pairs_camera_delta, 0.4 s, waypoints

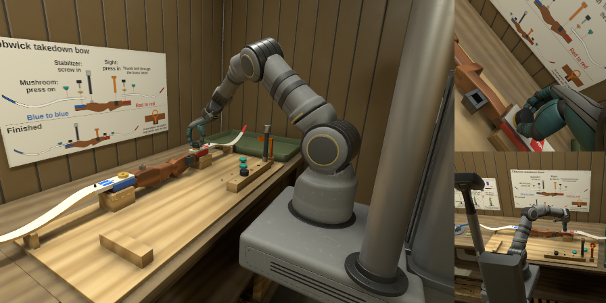R -122 -32 1020, -3 95 30, -89 -16 42, 24, tips 12 20 104, 20 57 105, 5 57 105. Base. Camera 388, 3 -96 -29

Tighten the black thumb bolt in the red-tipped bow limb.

position x=+1 y=+2 z=+0 rotation rx=-1.0 ry=+29.6 rz=+8.9 grip=-15 thumb thumb_x=+3 thumb_y=+24 thumb_z=-9 index index_x=-2 index_y=-13 index_z=-4 middle middle_x=+0 middle_y=-14 middle_z=-5 | base forward=+0 left=+0 turn_left=+0.0
